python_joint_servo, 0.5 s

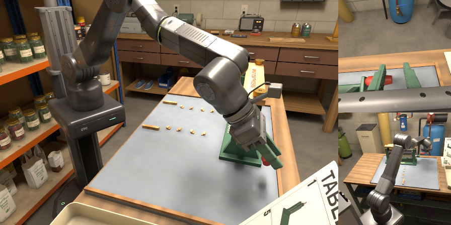R joints -10 58 47 24 38 144, 854 135 126, 56 35 -75, 52 -85 -1, 34. Torso joints 470. Base. Camera 1025 -314 468, -68 56 -47, 64 77 -1
arm.servo_j([-0.174, 1.007, 0.825, 0.418, 0.661, 2.519])
arm.gripper.move(0.034)
torso.move(0.470)
base.move(0.000, 0.000, 0.000)

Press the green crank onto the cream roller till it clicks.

arm.servo_j([-0.182, 1.067, 0.853, 0.311, 0.695, 2.584])
